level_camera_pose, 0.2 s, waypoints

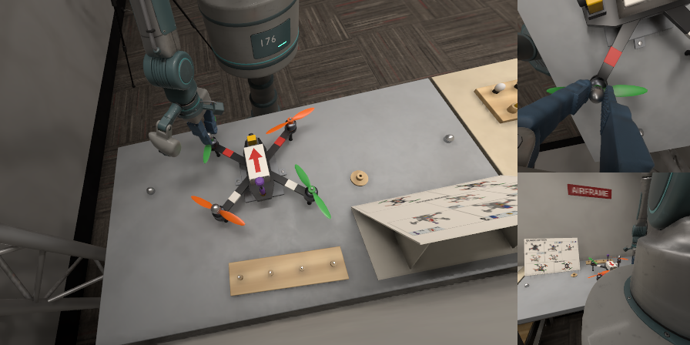R -225 570 409, -1 100 0, -37 -1 -93, 21. Base. Camera 684, -11 89 45, 99 12 0
R444643352499600500463499407021 B500500500

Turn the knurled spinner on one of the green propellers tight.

R442642354499600500403499475000
